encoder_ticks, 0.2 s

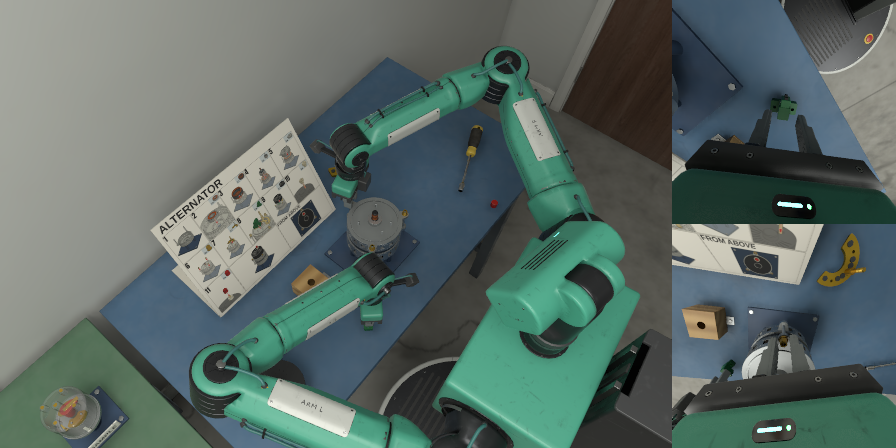R joints 106 41 -102 107 101 -85 -127, 555 -174 166, 0 0 -100, 19 -98 0, 18. L joints 98 18 -107 125 -92 75 -36, 378 10 59, 0 1 -100, -61 79 1, 36. Torso joints 584. Camera 146 429 1306, 30 -40 -87, -82 -58 -2
3253,2514,883,3268,3195,1084,608,18,3160,2253,836,3469,1001,2900,1634,36,584

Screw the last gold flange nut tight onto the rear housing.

3253,2514,881,3269,3194,1087,535,18,3158,2252,834,3469,999,2899,1635,36,585
